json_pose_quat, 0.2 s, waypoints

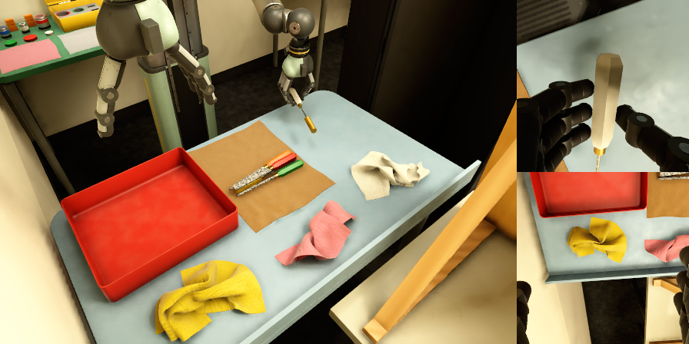R 548 -308 431, 0 0 -100, 0 100 0, 126, tips 0 -75 145, 23 74 147, 0 74 147, -23 74 147. L 259 229 84, 0 0 -100, 38 93 0, 18, tips 0 19 145, 23 -16 146, 0 -17 146, -23 -17 146. Base. Camera 974 -440 714, -58 41 -70, 60 80 -2
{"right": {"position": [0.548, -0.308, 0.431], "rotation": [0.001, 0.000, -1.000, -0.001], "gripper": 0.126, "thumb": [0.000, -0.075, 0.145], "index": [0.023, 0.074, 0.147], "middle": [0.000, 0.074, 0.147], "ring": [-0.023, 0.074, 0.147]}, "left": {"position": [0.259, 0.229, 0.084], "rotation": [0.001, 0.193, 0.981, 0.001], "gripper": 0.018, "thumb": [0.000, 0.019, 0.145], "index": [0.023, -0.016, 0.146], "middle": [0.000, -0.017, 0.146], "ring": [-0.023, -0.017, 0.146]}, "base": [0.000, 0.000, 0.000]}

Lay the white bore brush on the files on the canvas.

{"right": {"position": [0.549, -0.308, 0.438]}, "left": {"position": [0.260, 0.230, 0.092], "gripper": 0.004, "thumb": [0.000, 0.008, 0.141], "index": [0.023, -0.011, 0.144], "middle": [0.000, -0.011, 0.144], "ring": [-0.023, -0.012, 0.145]}}
